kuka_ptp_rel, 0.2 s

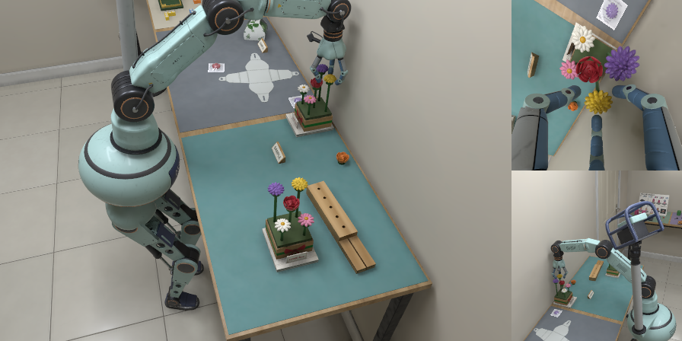R joints -18 39 57 -3 75 3, 599 185 1074, 4 0 -100, 97 26 4, 55, tips 0 -35 147, 30 17 147, -31 18 146. Torso joints 283. Base. Camera 366 -1094 1944, -1 69 -72, 100 1 -1

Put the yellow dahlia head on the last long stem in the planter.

PTP_REL {A1 -0.12, A2 -0.42, A3 -2.03, A4 0.01, A5 2.45, A6 -0.01}
GRIP(85.2)
SET_thumb({thumb_x 0.0, thumb_y -4.0, thumb_z 0.0})
SET_index({index_x 4.0, index_y 2.0, index_z 0.0})
SET_middle({middle_x -3.5, middle_y 2.0, middle_z 0.0})
